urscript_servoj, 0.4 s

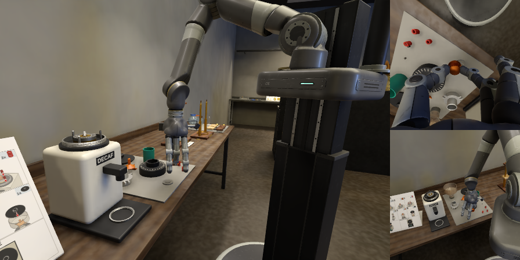R joints 74 58 29 120 -87 28 -56, 347 -311 95, 0 -1 -100, 36 93 0, 19, tips 0 -23 175, 30 96 176, 0 20 177, -30 96 176. Torso joints 913. Base. Camera 712 381 388, -54 -81 -21, -84 55 3
servoj([1.2971, 1.0151, 0.5016, 2.0972, -1.5172, 0.4950, -0.9746])
rq_move(223)
set_thumb([0.000, -0.023, 0.175])
set_index([0.030, 0.096, 0.176])
set_middle([0.000, 0.020, 0.177])
set_ring([-0.030, 0.096, 0.176])
set_torso([0.913])
set_base([0.000, 0.000, 0.0000])

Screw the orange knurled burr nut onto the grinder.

servoj([1.2795, 0.9204, 0.7028, 2.1011, -1.3513, 0.6803, -1.4215])
rq_move(248)
set_thumb([0.000, -0.002, 0.166])
set_index([0.030, 0.095, 0.176])
set_middle([0.000, -0.013, 0.162])
set_ring([-0.030, 0.095, 0.176])
set_base([0.000, 0.000, -0.0001])
